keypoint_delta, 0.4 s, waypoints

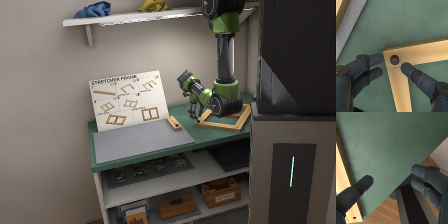R 476 575 1376, 6 100 -3, 88 -7 -46, 55, tips 0 -36 145, 12 36 147, -12 36 147. L 109 604 1396, 0 100 0, 69 0 73, 25, tips 0 22 145, 12 -21 146, -12 -21 146. Base. Camera 662, -3 38 93, 100 9 0

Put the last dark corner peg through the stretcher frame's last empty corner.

R499500500505500498497500502t500500500i500500500m500500500 L383496450508500500496500499t500500500i500500500m500500500 B500500500
